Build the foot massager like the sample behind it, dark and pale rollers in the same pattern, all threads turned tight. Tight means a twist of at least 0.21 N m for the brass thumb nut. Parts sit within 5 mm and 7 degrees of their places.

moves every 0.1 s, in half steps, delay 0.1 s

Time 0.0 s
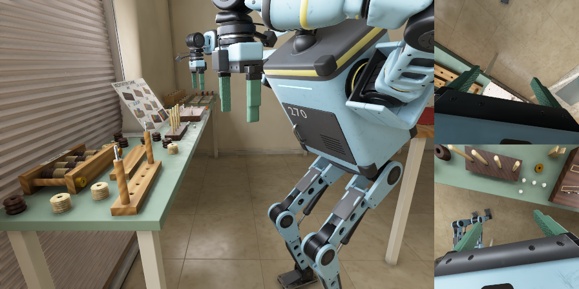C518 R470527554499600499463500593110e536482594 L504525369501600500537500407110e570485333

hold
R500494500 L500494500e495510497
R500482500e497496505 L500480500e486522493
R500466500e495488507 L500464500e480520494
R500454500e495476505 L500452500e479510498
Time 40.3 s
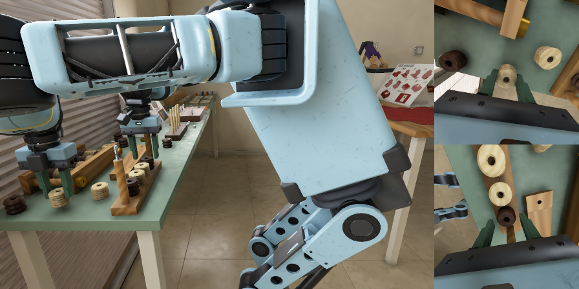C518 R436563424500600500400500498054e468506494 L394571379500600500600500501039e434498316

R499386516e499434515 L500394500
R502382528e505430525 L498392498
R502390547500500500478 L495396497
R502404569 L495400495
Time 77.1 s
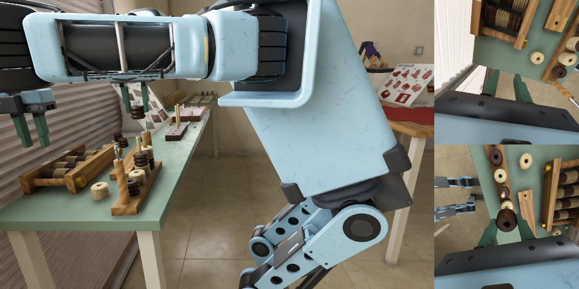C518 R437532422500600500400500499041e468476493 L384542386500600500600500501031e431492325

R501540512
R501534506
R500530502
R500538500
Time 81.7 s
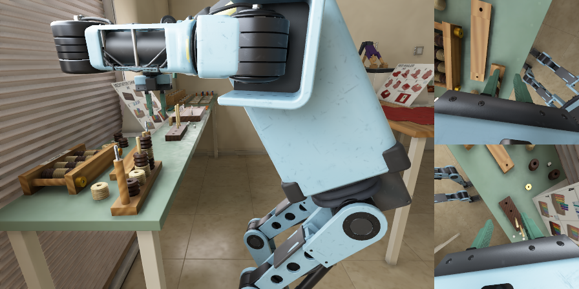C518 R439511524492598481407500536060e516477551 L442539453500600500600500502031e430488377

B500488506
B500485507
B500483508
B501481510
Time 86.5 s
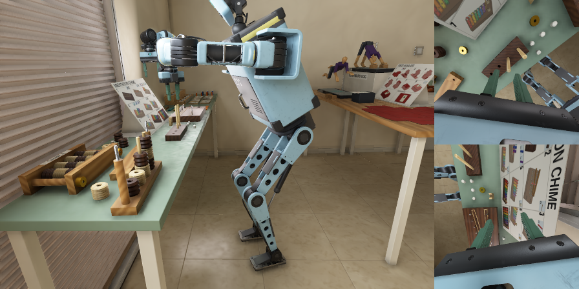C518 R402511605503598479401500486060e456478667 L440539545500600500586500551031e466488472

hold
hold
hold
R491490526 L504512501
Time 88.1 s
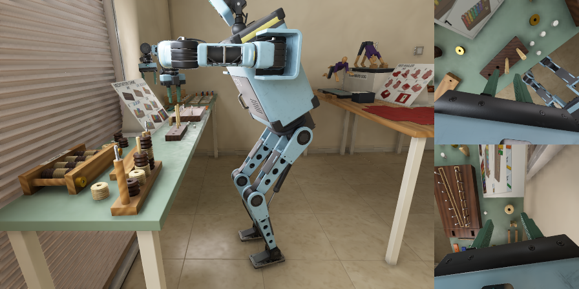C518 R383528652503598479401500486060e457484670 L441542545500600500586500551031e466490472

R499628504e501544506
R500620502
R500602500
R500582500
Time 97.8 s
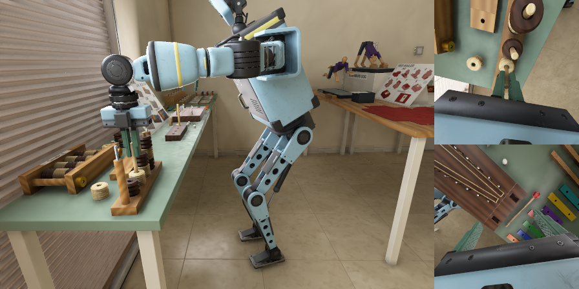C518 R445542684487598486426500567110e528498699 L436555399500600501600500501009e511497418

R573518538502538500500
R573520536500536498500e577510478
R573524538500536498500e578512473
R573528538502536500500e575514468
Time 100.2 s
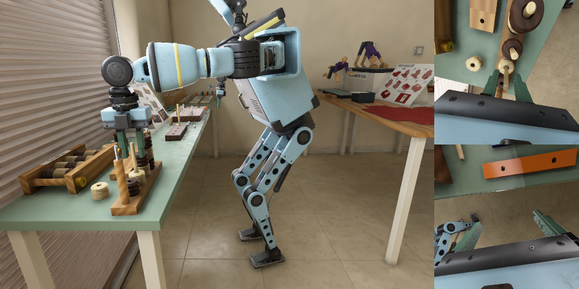C518 R491577708483598499496500600110e570498684 L436556399500600502600500501032e511497418

L500452500
L501430522
L502426565
L505440599
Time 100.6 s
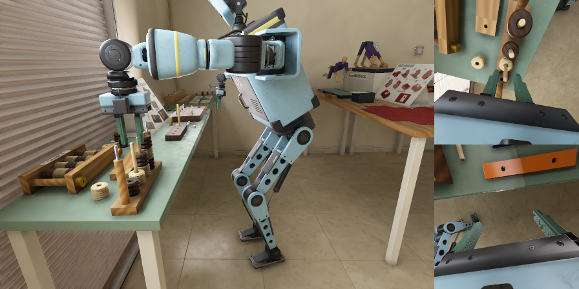C518 R491577708483598499496500600110e570498684 L436545403500600502600500501032e511494418

L505460620
L505474628500500498500
L504484634
L504488636e478490511
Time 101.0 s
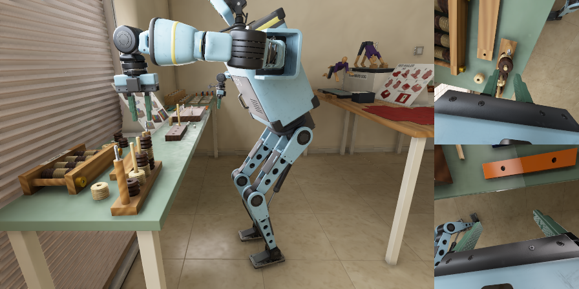C518 R491577708483598499496500600110e570498684 L437536433500600501600500501032e512491417

L506492634e472490514
L506494634e463490520
L504496634500500500500e451494529
L504498634e446494534
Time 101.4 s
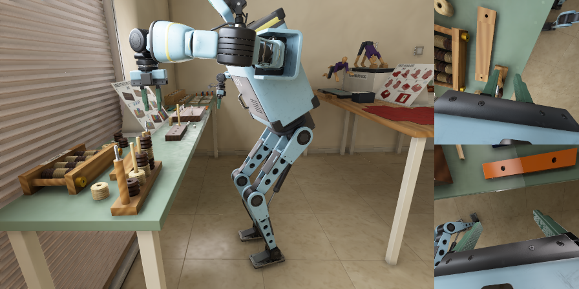C518 R491577708483598499496500600110e570498684 L438535458500600500600500501032e507489420

L504500634
L504500632
L505500632
L505504632
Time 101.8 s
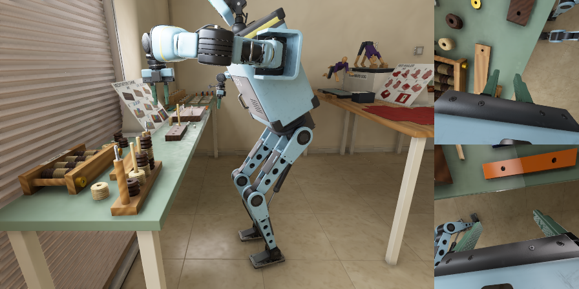C518 R491577708483598499496500600110e570498684 L439534487500600500600500501032e494488430

L504504634
L504506632e434490585
L505506632
L505508632
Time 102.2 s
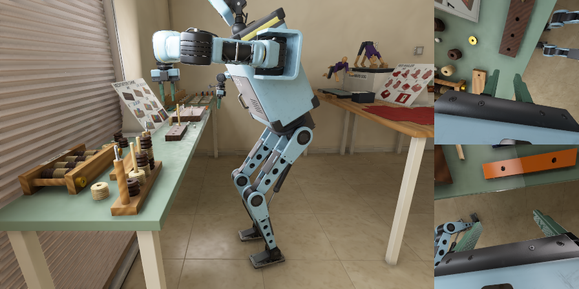C518 R491577708483599499496500600110e570498684 L440535516500600500600500501032e479487446

L505510632
L504514626
L503516620
L504518597
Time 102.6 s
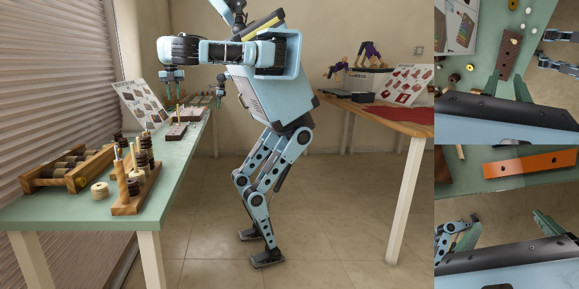C518 R491577708483599499496500600110e570498684 L441538547500600500600500501032e466488474

L504520569
L500518541
L499508516
hold
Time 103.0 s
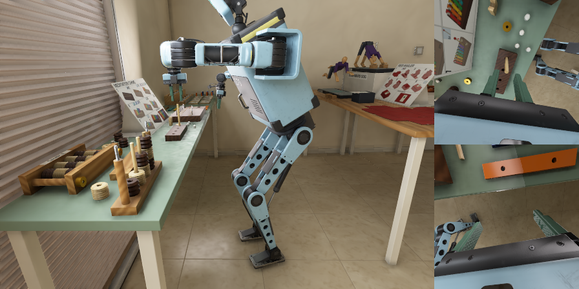C518 R491577708483599499496500600110e570498684 L442542558500600500600500501032e464489483

L500500498
hold
hold
L500518500
L500536498
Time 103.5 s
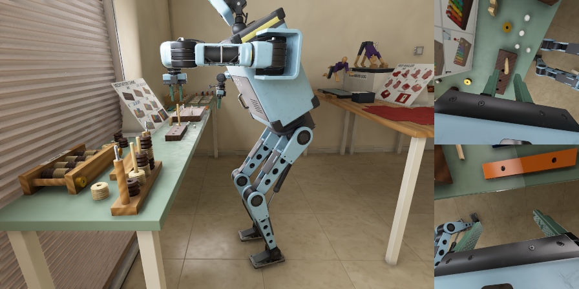C518 R491577708483598499496500600110e570498684 L442542558500600501600500501032e464490484

L500546498
L500548500
L502542500498500500500
L500534500
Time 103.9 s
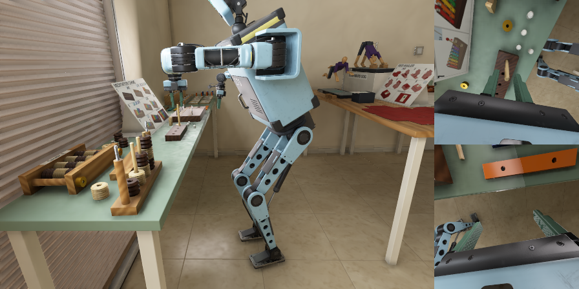C518 R491577708483598499496500600110e570498684 L442552557500600500600500501032e464496484

L500518500
hold
hold
L500500500500500500468
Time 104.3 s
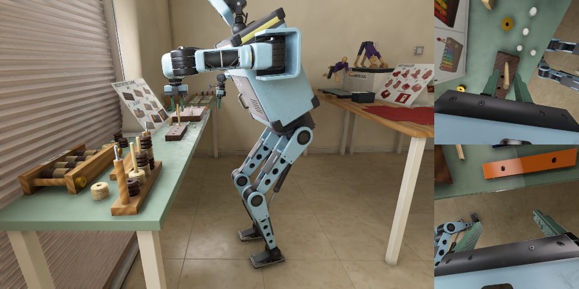C518 R491577708483598499496500600110e570498684 L442555557500600500600500501032e464497484

hold
hold
hold
hold
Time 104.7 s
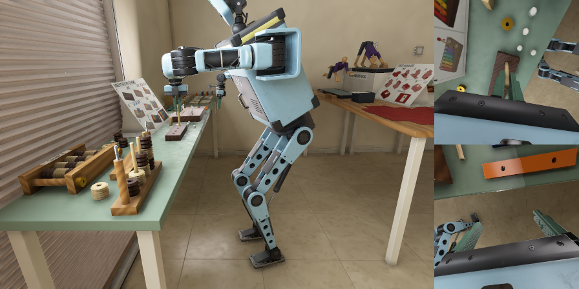C518 R491577708483598499496500600110e570498684 L442555557500600500600500501009e464497484

hold
L500472500
L500446492
L509440457
L518448421
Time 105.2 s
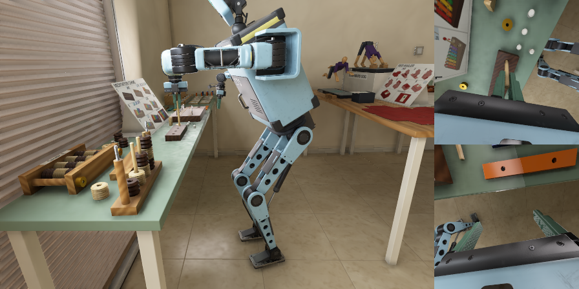C518 R491577708483598499496500600110e570498684 L442548556500600500600500501009e465492480

L523458397
L525468388e535478394
L525476384
L525480384
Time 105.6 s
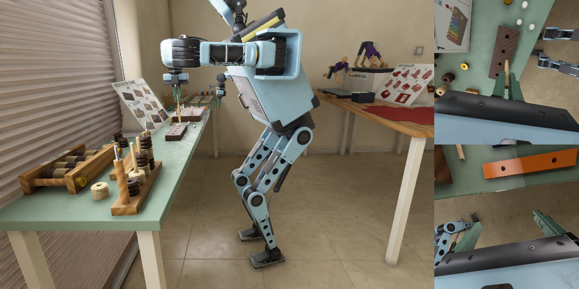C518 R491577708483598499496500600110e570498684 L446540536499600500600501501009e470489463

L526482384
L526482384
L526484384
L525486388e581494417
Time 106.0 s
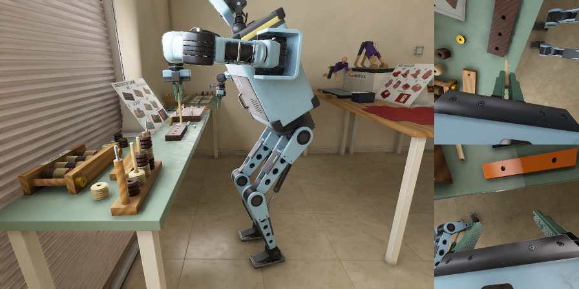C518 R491577708483598499496500600110e570498684 L452536511500600500600500501009e483488440

L523488395
L521488406
L515492427
L510494451
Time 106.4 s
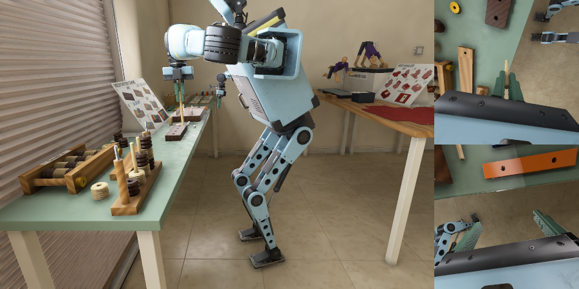C518 R491577708483598499496500600110e570498684 L457533488500600500600500501009e500487425

L505498476
hold
L500500500
hold
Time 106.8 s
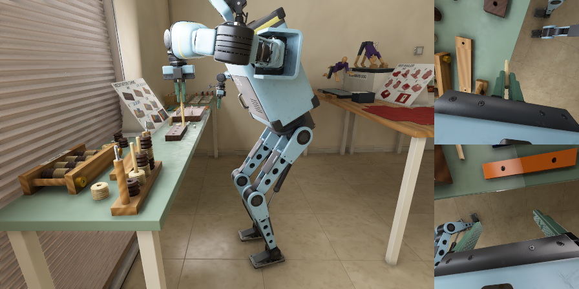C518 R491577708483598499496500600110e570498684 L459532481500600500600500501009e506488421

hold
B499499499
B497496497
B493492494
B490488490
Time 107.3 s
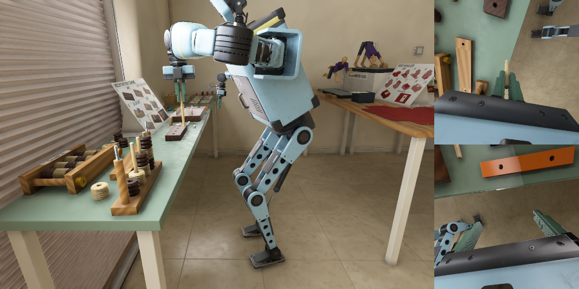C518 R493577710483599500497500600110e572498685 L459533484500600500600500500009e505488423

R502502502 B486485487
B483481484
B480478481
B477474479
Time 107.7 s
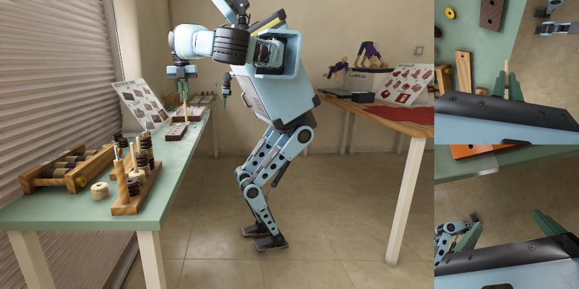C518 R506577722483599500502500600110e583498693 L461532498500600500600500495009e504488435

B474472477
B472469474
B470467472
B468466471
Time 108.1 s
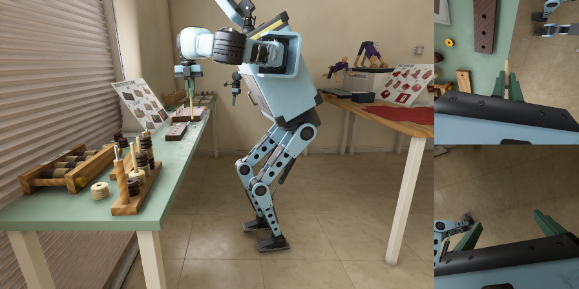C518 R525577738483598502509500600110e597498702 L465532517500600500599500489009e504488449

B467465470
B466464469
B466463469
B466463469
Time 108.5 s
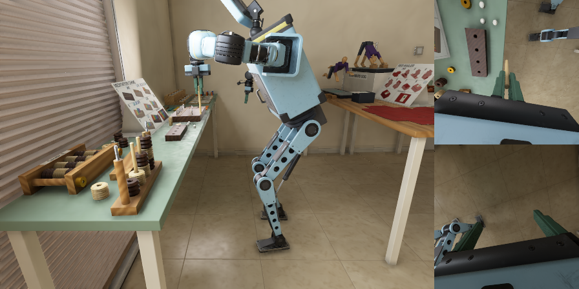C518 R556577760483598503519500598110e628498718 L474532547500600500598500478009e506488477

B466463469
B467464469
B468465470
B469467472
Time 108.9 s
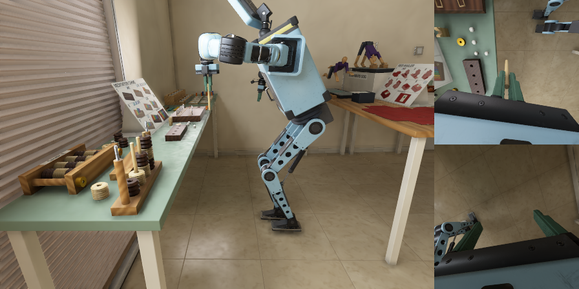C518 R583577775483598505527500596110e647498727 L483532569500600500595500470009e509488495

B471469474
B474471476
B476473477
B479476480
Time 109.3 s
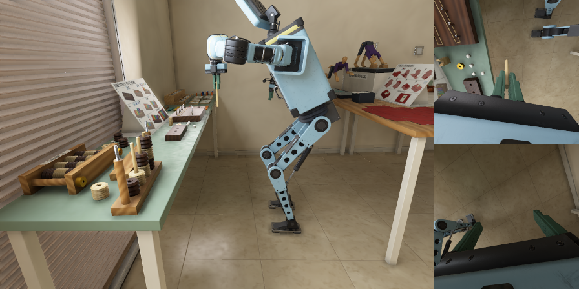C518 R612577788484598506535500594110e675498736 L495532592500600500593500462009e514488518

B482480483
B485484486
B488487489
B492491493
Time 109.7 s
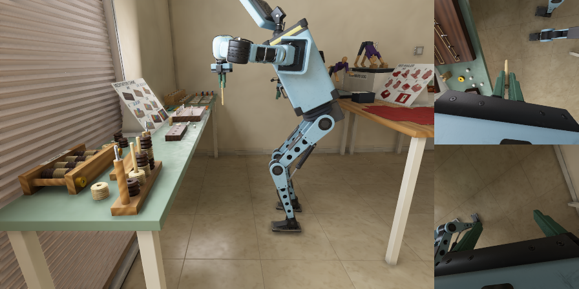C518 R627577794484598507539500592110e688498739 L502532603500600500591500458009e518488529

B496495496
hold
hold
hold
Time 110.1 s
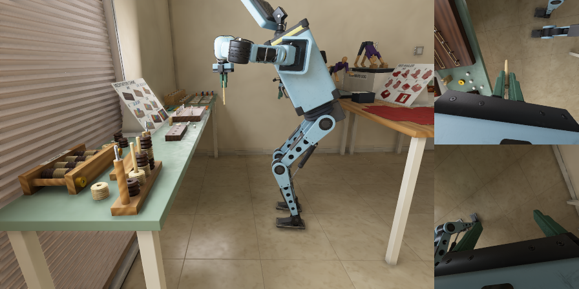C518 R630577795484598507540500592110e690498739 L503532605500600500590500457009e518488531

hold
hold
R474512491500492500500e487480525 L502526498
R445526483500482498500e469460556 L501554494
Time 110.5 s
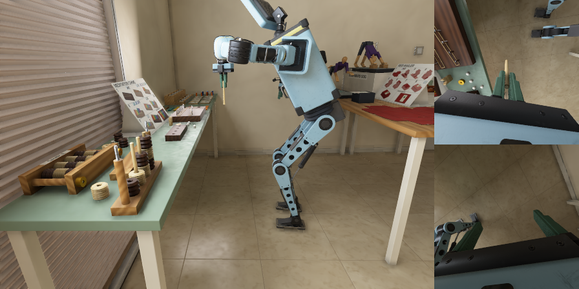C518 R629577795484598507540500592110e690498739 L502533605500600500590500457009e518488531

R418538472501472496500e452470574 L500580492
R403548465499466496500 L502594489
R396550465499466496500 L504600489
R394550465499466496500e421524580 L504602489
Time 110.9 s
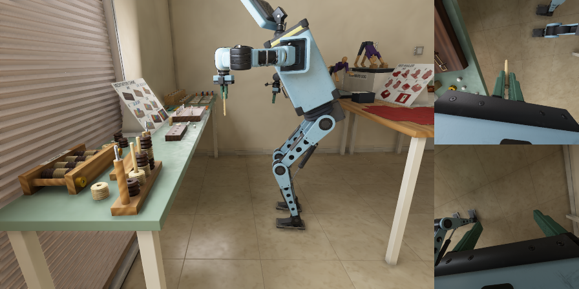C518 R608588787486599503516499599110e676494758 L503554603500600500590500457009e520497528

R396550463499464496500e414526576 L504602489
R396548465502464498500e394510578 L504600489
R398548462502464498500e365488578 L504600489
R400548454499464496500e353492570 L502600489
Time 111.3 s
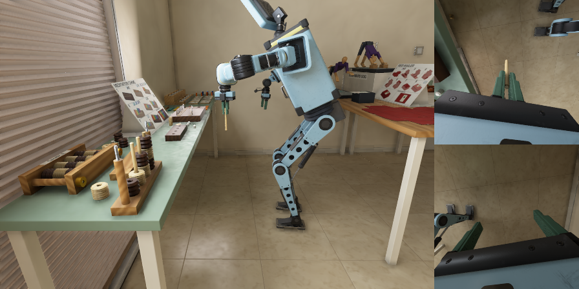C518 R586598779488599500489499599110e653496775 L504576601500600500591500457009e522507527

R402550445499464496500 L502602489
R404548441499464496500 L504600489
R407546436501464496500 L504600489e504538509
R412544431502464498500 L504600489e503536514
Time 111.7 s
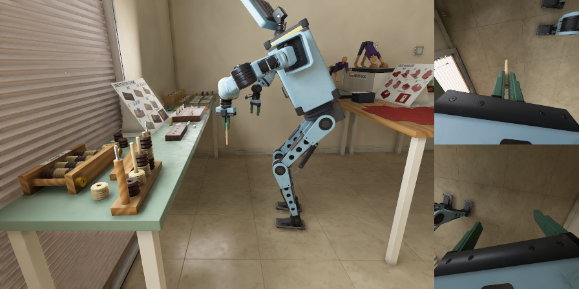C518 R567608768492600497465500594110e630499782 L505595598500600500590500457009e523514528

R416544424502464498500e386542493 L504594489
R419542419503464497500 L504586491
R426540413503466497500 L502568491
R428538411502466500500 L501546494
